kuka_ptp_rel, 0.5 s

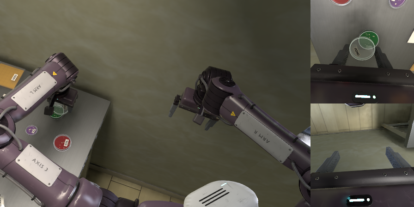R joints 155 -5 -127 88 -45 65 -172, 440 57 259, 0 0 -100, 0 100 0, 110. L joints -16 115 3 103 -64 18 113, 439 475 57, 11 0 -99, 0 100 0, 59. Torso joints 621. Camera -106 230 1086, 56 -6 -83, 26 -94 24

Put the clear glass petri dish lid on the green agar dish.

L: PTP_REL {A1 1.40, A2 -1.67, A3 -2.78, A4 -1.08, A5 0.39, A6 -1.01, A7 -2.45}
L: GRIP(55.4)
